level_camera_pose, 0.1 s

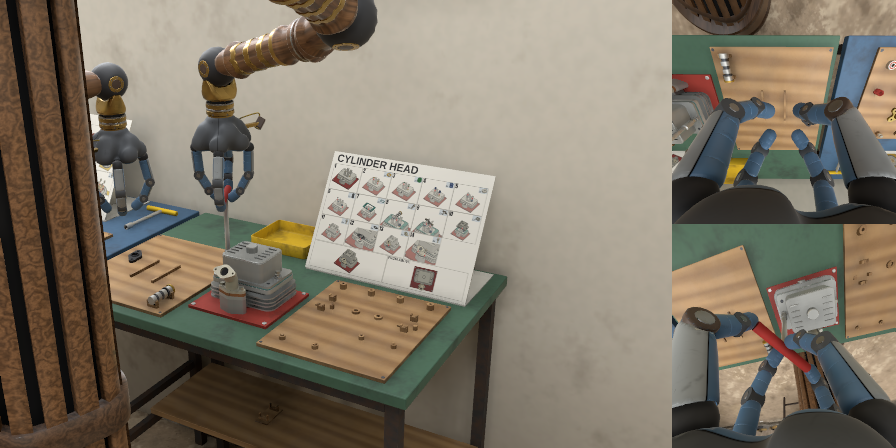R -247 575 1653, 0 100 0, 1 0 -100, 103, tips 0 -61 178, 15 0 178, 0 61 178, -13 0 178. L -494 617 1709, 0 100 0, -96 0 -28, 42, tips 0 31 179, 31 0 179, 0 -30 179, -31 0 179. Base. Camera 807, 0 36 93, 100 0 0
R438644663500600500501500400103t500500500i500500500m500500500r500500500 L376654677500600500404500472042t500500500i500500500m500500500r500500500 B500500500

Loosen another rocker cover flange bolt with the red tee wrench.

R438643663500600500465500406088t501529492i463500471m501459486r533499475 Li500499500
